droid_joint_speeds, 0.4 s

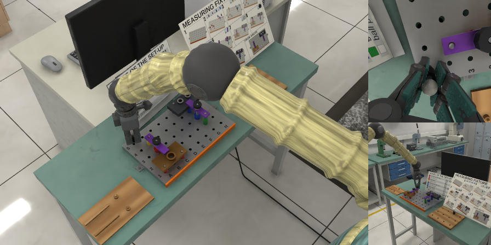R joints 112 -15 -7 71 18 -42 118, 900 -95 62, 0 0 -100, -87 50 0, 13. Torso joints 767. Camera 166 344 1212, 45 -42 -79, -71 -71 -3

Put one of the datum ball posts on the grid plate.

[-0.01, -0.01, 0.00, -0.01, 0.00, 0.00, 0.01, 1.00, 0.000]
